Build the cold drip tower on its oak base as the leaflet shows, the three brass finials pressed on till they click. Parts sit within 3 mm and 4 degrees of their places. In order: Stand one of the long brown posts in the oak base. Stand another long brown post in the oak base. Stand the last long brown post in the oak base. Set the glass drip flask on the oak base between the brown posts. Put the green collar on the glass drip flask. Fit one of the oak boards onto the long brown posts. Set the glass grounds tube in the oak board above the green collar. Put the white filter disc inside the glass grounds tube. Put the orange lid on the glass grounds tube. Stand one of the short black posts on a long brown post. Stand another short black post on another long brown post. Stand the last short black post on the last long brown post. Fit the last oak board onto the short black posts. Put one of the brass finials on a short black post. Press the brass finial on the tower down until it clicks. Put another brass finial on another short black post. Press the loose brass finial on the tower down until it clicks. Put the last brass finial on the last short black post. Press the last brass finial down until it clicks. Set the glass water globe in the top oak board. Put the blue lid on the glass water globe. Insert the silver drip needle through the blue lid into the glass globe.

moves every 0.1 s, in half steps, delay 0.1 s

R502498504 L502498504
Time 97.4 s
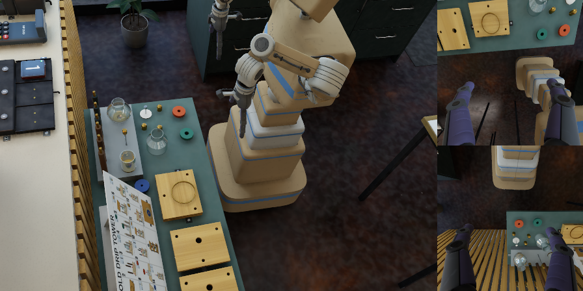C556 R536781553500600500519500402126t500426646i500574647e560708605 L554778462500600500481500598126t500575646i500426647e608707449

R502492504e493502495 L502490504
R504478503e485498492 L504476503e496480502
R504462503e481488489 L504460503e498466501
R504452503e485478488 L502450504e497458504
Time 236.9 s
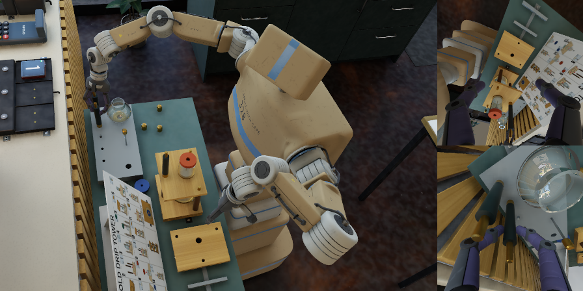C556 R426833501491594467596500472018t500482646i500516647e486746537 L540780377488598513427500431091t500554646i500447647e590708331

R503462501t500522489i500468482
R505450497t500523489
R519432488i500468483
R533420477500498500500
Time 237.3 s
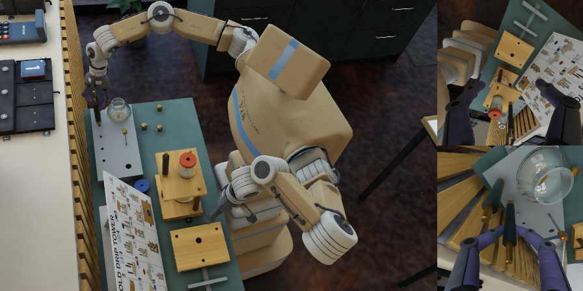C556 R426824501490594467596500471015t500483645i500515646e487740539 L540780377488598513427500431091t500554646i500447647e590708331

R552426461500492500500
R567438446500486500500
R574448443500482500500
R577448439499480498500
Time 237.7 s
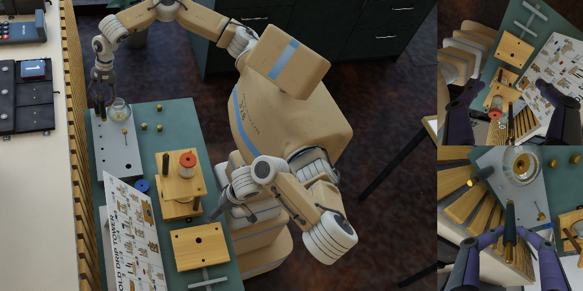C556 R438810491492594466598501478015t500483645i500515646e490731545 L540780377488598513427500431091t500554646i500447647e590708331

R577450439501480497500e506466490
R579450438501478497500e505466484
R577450439499478498500e504468478
R576450442499478498500
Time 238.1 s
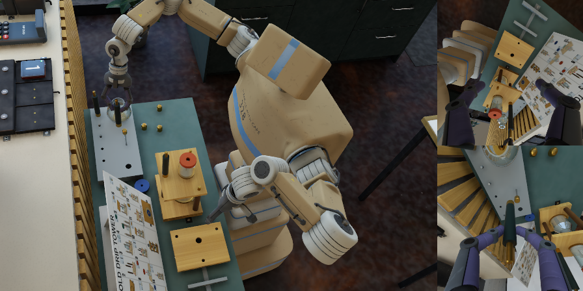C556 R454799478497594466600501493015t500483645i500515646e492724543 L540780377488598513427500431091t500554646i500447647e590708331

R576450442499478498500
R577448439499478498500
R577448439499478498500
R576448442501478497500
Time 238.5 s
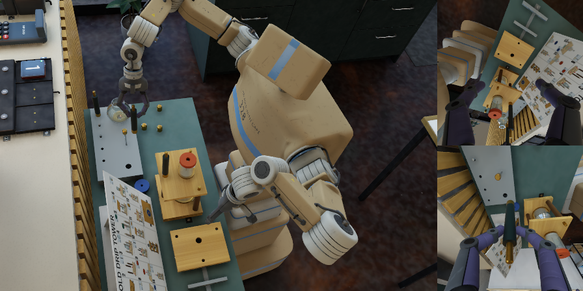C556 R470789465503594466600501509015t500484645i500515646e493717537 L540780377488598513427500431091t500554646i500447647e590708331

R576446442501480497500
R575448440499484498500
R575452440498490501500
R577454439e518466446
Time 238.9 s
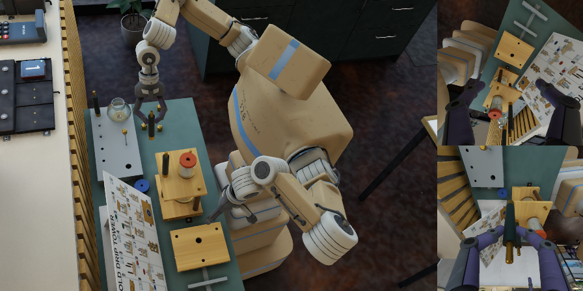C556 R486778451507594467597500522015t500484645i500515646e495711527 L540780377488598513427500431091t500554646i500447647e590708331

R578456436499498498500
R579462434
R579468434
R578474432
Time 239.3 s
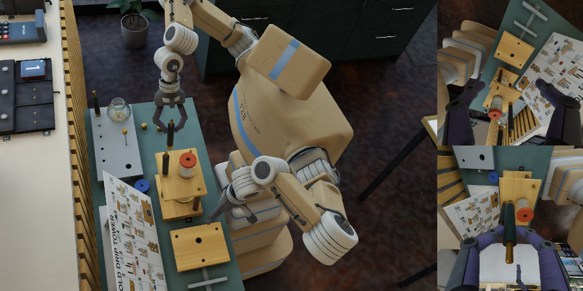C556 R503769436508594467597500524015t500484645i500515646e500704513 L540780377488598513427500431091t500554646i500447647e590708331

R571486437
R565498443
R558516451
R549532460
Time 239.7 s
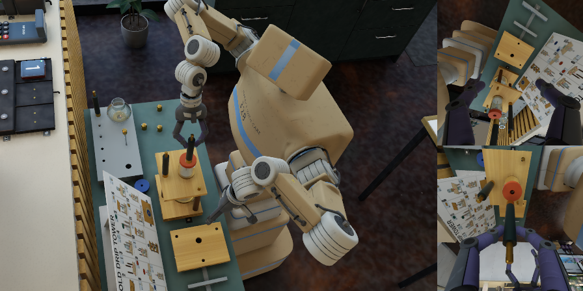C556 R518768422508594467597500524015t500484645i500515646e505703499 L540780376488598513427500431091t500554646i500447647e590708331

R539552467
R530564476e496530462
R519564488
R512558496
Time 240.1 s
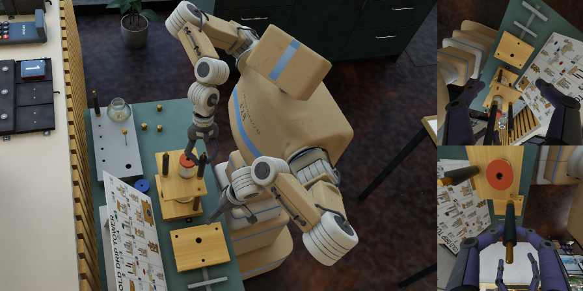C556 R526781415508594467597500524015t500484645i500515646e505709490 L540780376488598513427500431091t500554646i500447647e590708331

R504542500
R504526503
R502512504
hold
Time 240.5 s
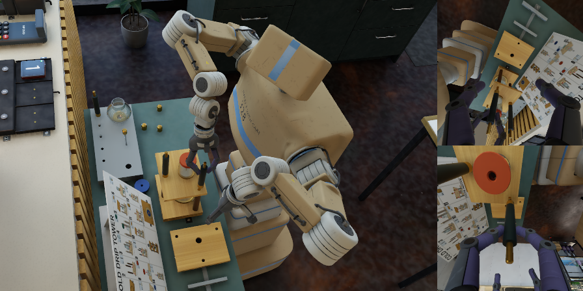C556 R527789414508594467597500524015t500484645i500515646e503713489 L540780376488598513427500431091t500554646i500447647e590708331

hold
hold
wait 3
R498498505
hold
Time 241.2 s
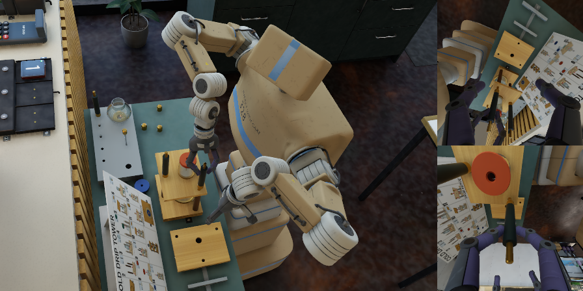C556 R526790414508594467597500524015t500484645i500515646e503713489 L540780376488598513427500431091t500554646i500447647e590708331

hold
R502496504
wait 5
R501502502
R501506502
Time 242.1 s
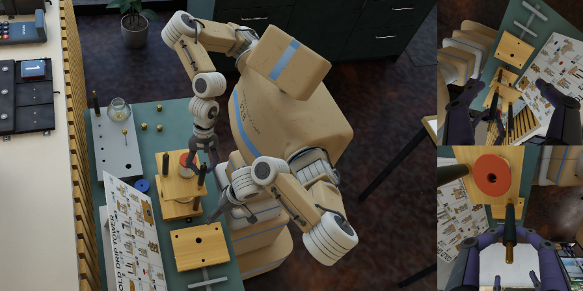C556 R526790415508594467597500524015t500484645i500515646e503713489 L540780376488598513427500431091t500554646i500447647e590708331

R501506502
R502504504
R502504504
R502506504
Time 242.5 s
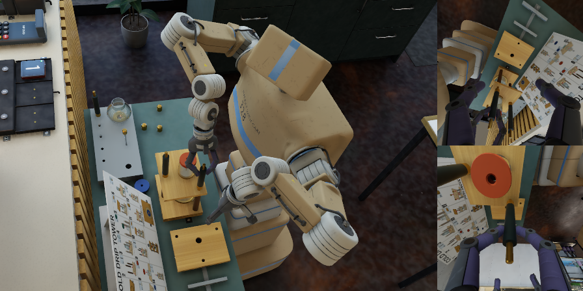C556 R526792415508594467597500524015t500484645i500515646e502714489 L540780376488598513427500431091t500554646i500447647e590708331

R502510504
R501512502
R501514502
R502512504
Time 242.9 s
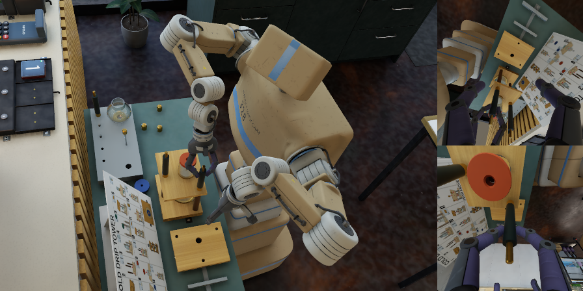C556 R526795415508594467597500524015t500484645i500515646e501716488 L540780376488598513427500431091t500554646i500447647e590708331

R502506504
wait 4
Rt500511496i500483493
Rt500499500i500499500
Rt500498500i500502500
Rt500496500i500504500
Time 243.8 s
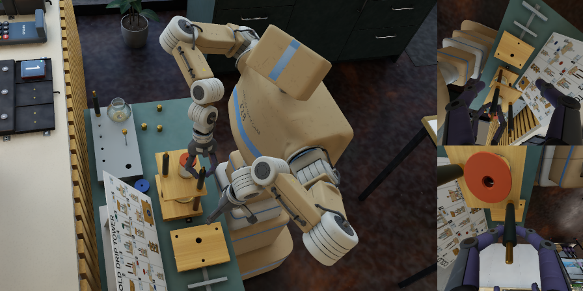C556 R526796414508594466597500524018t500482645i500516646e501717488 L540780376488598513427500431091t500554646i500447647e590708331

Rt500491500i500510500
Rt500491500i500511500
Rt500495500i500507500
hold
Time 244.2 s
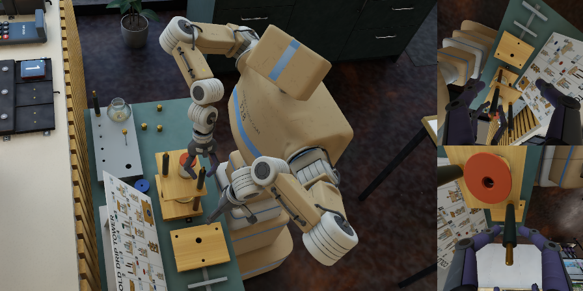C556 R526796415508594467597500524036t500473645i500526646e501717488 L540780376488598513427500431091t500554646i500447647e590708331

hold
hold
R502490504
R502478504
R501456502
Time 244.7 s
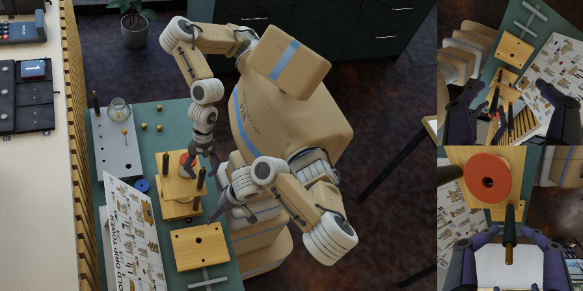C556 R526795415508594467597500524037t500473645i500527646e502716488 L540780376488598513427500431091t500554646i500447647e590708331

R501430502t500500501
R496422509
R488436520
R469466536e493480539
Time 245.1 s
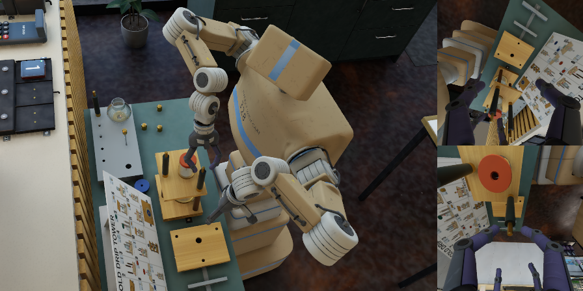C556 R525781416508594466597500524038t500473646i500527646e504708493 L541780376488598513427500431091t500554646i500447647e590708331

R451494554
R437514570502506499500
R433524576503512501500
R431526577503520501500
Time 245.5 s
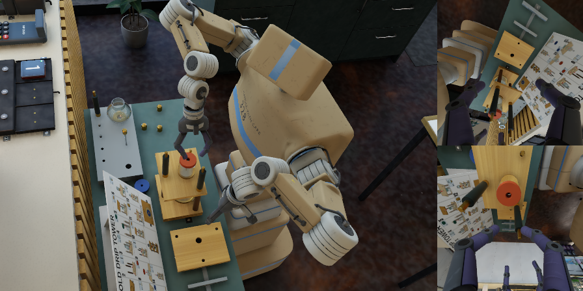C556 R514781428507594467598500520037t500473646i500527646e497710507 L540780377488598513427500431091t500554646i500447647e590708331

R432524574504528500500
R430524578505532502500
R430524575505532502500e490514561
R430524574506532499500e494514555
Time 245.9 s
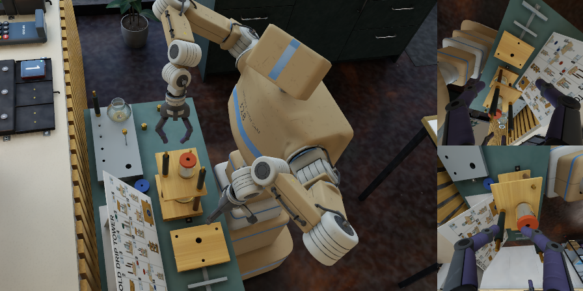C556 R498787444500595468600500500037t500473646i500527646e493714522 L540780376488598513427500431091t500554646i500447647e590708331

R429524572506534499500e494518550
R428526570504534500500e495520547
R426526571505534502500
R426524571505532502500
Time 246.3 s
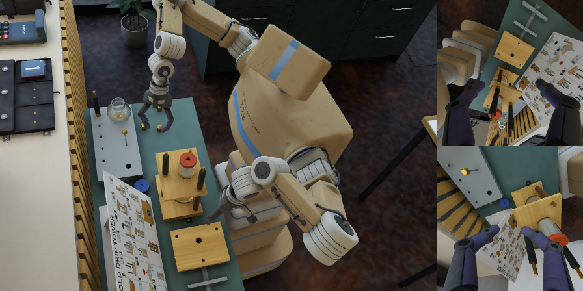C556 R481793460494596472597499475037t500473646i500527646e492718534 L540780377488598513427500431091t500554646i500447647e590709331

R426526571504534500500
R426526571505534497500
R426526571506534499500
R424524572504534500500
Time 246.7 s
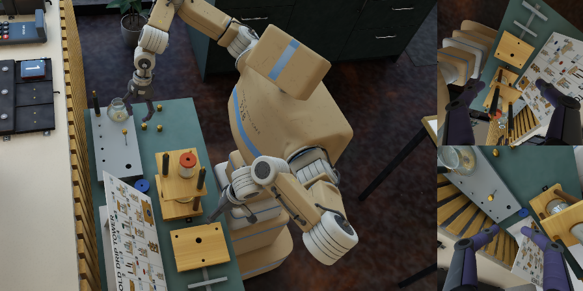C556 R464799476489597478587499451037t500473646i500527646e492724541 L540780377488598513427500431091t500554646i500447647e590708331

R427522568504532500500
R426522571504534500500e496514506
R426522571504534498500e495512498
R428522570504532498500e492514488
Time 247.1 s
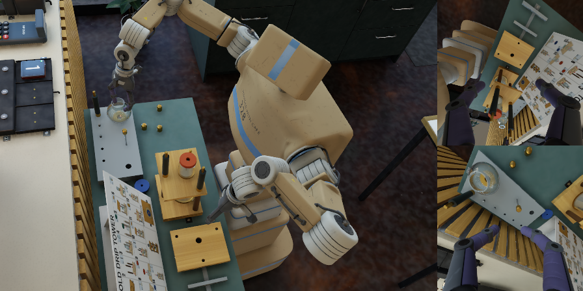C556 R448805491486598484572499431037t500473646i500527646e491727543 L540780377488598513427500431091t500554646i500447647e590708331

R424522572504534500500
R425520569504532500500
R428520565502524499500
R439530557501518502500
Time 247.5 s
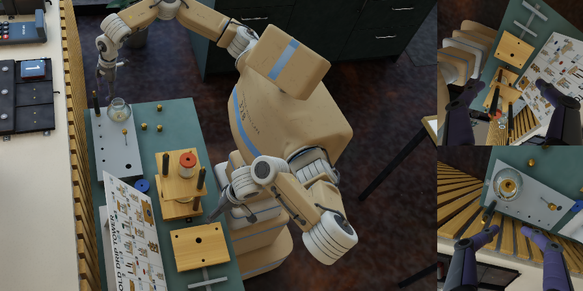C556 R431810507486598490554499416037t500473646i500527646e488732538 L540780377488598513427500431091t500554646i500447647e590708331

R456544542501510502500
R475562522501504502500
R490578507
R499572498
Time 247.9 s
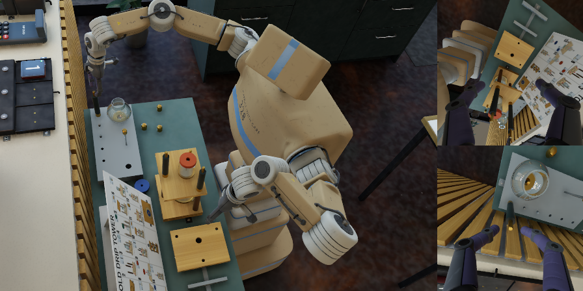C556 R423823516486599492548499412037t500473646i500527646e485742533 L540780377488598513427500431091t500554646i500447647e590708331

R503550496
R505524497
R504508498
hold
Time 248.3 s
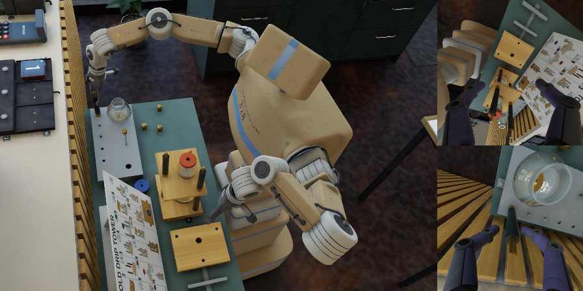C556 R422833515485599492548500412037t500473646i500527646e485746532 L540780377488598513427500431091t500554646i500447647e590708331

hold
R504496500
hold
hold
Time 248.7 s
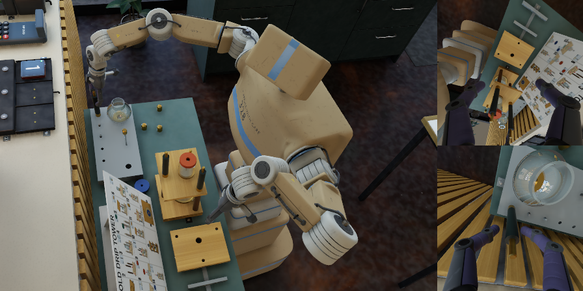C556 R422833515485598492548500412037t500473646i500527646e485746532 L540780377488598513427500431091t500554646i500447647e590708331

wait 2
R506496499
hold
R506496499
hold
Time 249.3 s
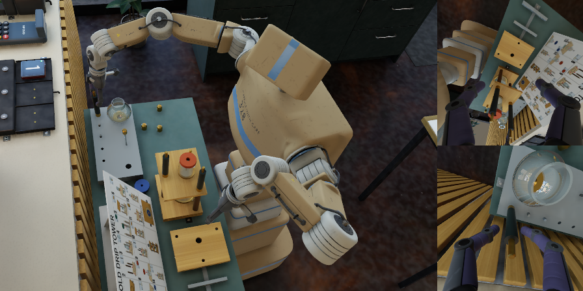C556 R423833515485598492548500412037t500473646i500527646e485746533 L540780377488598513427500431091t500554646i500447647e590708331

hold
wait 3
R504500498
R503502496
hold
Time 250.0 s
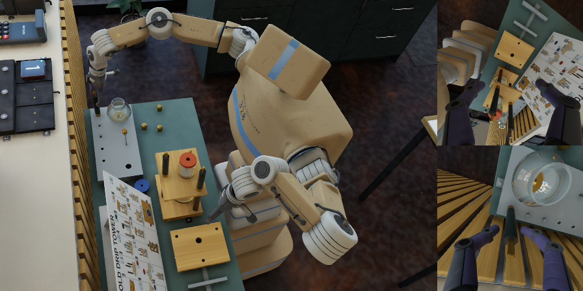C556 R423833515485598492548500412037t500473646i500527646e485747532 L540780377488598513427500431091t500554646i500447647e590708331

R504498500
hold
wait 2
Rt500506500i500496501
hold
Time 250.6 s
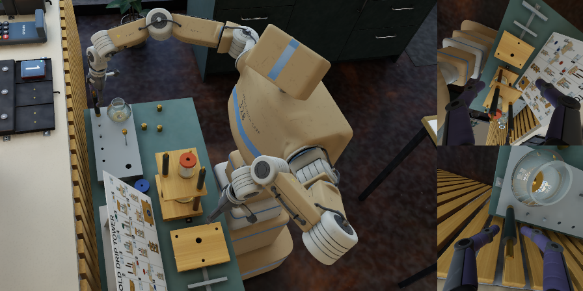C556 R423833514485598492548500412036t500474646i500526646e485747532 L540780377488598513427500431091t500554646i500447647e590708331

Rt500506499i500496500
Rt500506500i500494500
Rt500506500i500494500
Ri500495500
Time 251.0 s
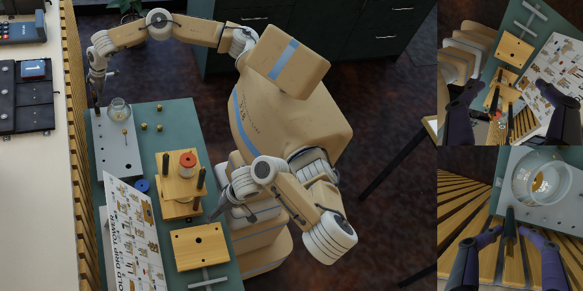C556 R423833514485598492548500412021t500482646i500520647e485747532 L540780377488598513427500431091t500554646i500447647e590708331

Rt500506500i500494500
Rt500505498i500493497
Rt500513494i500480491
Rt500521489i500468483
R504490500t500523488i500467482
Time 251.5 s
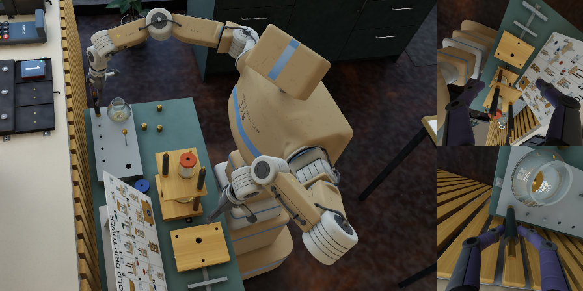C556 R423833514485598492548500412016t500485646i500518646e485747532 L540780377488598513427500431091t500554646i500447647e590708331

R504480500i500467482
R504468500
R504456500
R508440498
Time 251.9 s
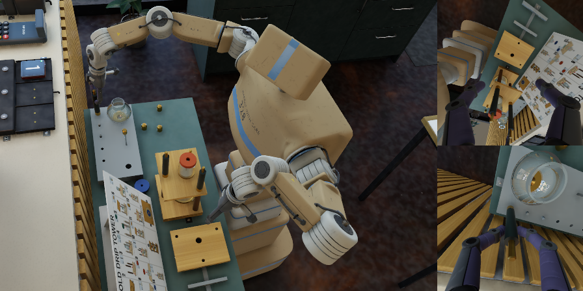C556 R423829514485598492548500412015t500486645i500517646e485743534 L540780377488598513427500431091t500554646i500447647e590708331

R513420494
R525414487
R538420481e513446513
R551432472
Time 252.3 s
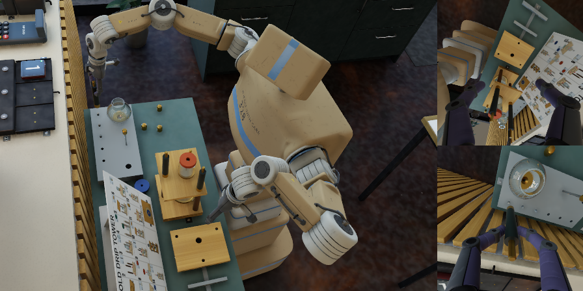C556 R426813512484598491548500412015t500486645i500517646e488732538 L540780377488598513427500431091t500554646i500447647e590708331

R564448463
R574464456e515472521
R587478450e514472515
R592486447501504497500e513474507
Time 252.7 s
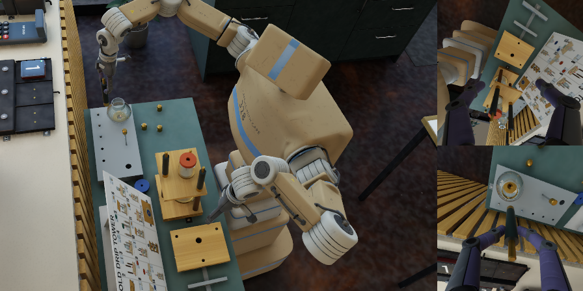C556 R440803504484598492548501412015t500486645i500517646e492725544 L540780377488598513427500431091t500554646i500447647e590708331

R596488445501506497500e509474496
R595486443499508498500e507474487
R593482444498508496500e509466478
R594476446498510496500e510462470
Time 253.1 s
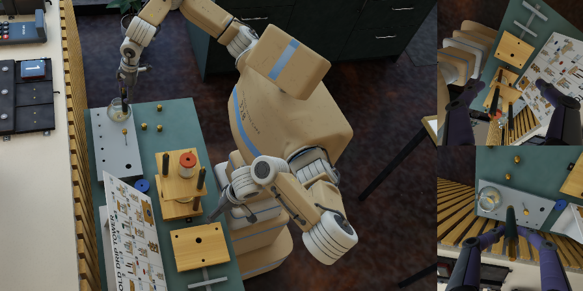C556 R459800492483598493543501410015t500486645i500517646e495718543 L540780377488598513427500431091t500554646i500447647e590708331

R592470447499510498500e509462464
R592470447499510498500e514454453
R590472443500510496500e517454445
R591474441500510496500e515462436
